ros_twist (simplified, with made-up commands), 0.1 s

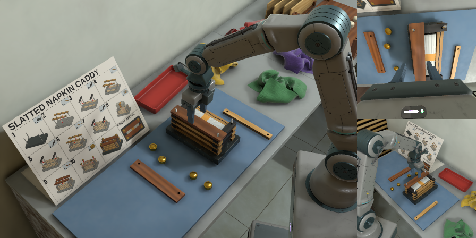R 510 -115 166, 1 0 -100, -43 -90 -1, 54. Base. Camera 350 760 1091, 17 -66 -73, -97 -24 0

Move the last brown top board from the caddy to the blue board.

twist: {linear: {x: -0.003, y: -0.002, z: -0.028}, angular: {x: 0.00, y: 0.00, z: 0.00}}
gripper: {position: 0.054}
cmd_vel: {linear: {x: 0.000, y: 0.000}, angular: {z: 0.00}}
